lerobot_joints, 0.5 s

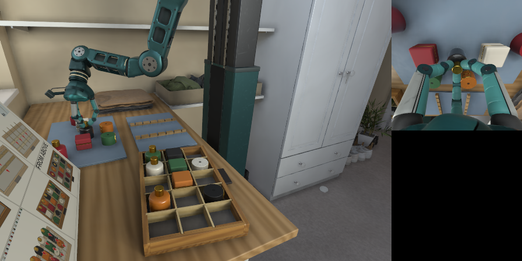R joints 31 12 87 40 -98 95, 430 -132 834, 0 0 -100, -50 -86 0, 17, tips 0 -16 152, 15 9 152, -14 8 152. Torso joints 749. Base. Camera 382 768 1179, -39 -82 -42, -91 42 3
{"j1.pos": 31.5, "j2.pos": 11.9, "j3.pos": 87.5, "j4.pos": 40.3, "j5.pos": -98.0, "j6.pos": 95.0, "grip.pos": 12, "thumb_x.pos": 0.0, "thumb_y.pos": -16.1, "thumb_z.pos": 152.5, "index_x.pos": 15.5, "index_y.pos": 8.9, "index_z.pos": 152.4, "middle_x.pos": -14.4, "middle_y.pos": 8.3, "middle_z.pos": 152.3, "t1.pos": 749.1, "forward.pos": 0.0, "left.pos": 0.0, "turn_left.pos": 0.0}

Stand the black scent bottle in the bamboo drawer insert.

{"j1.pos": 29.8, "j2.pos": 10.6, "j3.pos": 100.2, "j4.pos": 41.7, "j5.pos": -105.7, "j6.pos": 103.6, "grip.pos": 2, "thumb_x.pos": 0.0, "thumb_y.pos": -8.6, "thumb_z.pos": 149.0, "index_x.pos": 7.0, "index_y.pos": 3.4, "index_z.pos": 147.9, "middle_x.pos": -6.9, "middle_y.pos": 3.8, "middle_z.pos": 147.8, "t1.pos": 749.1, "forward.pos": 0.0, "left.pos": 0.0, "turn_left.pos": 0.0}
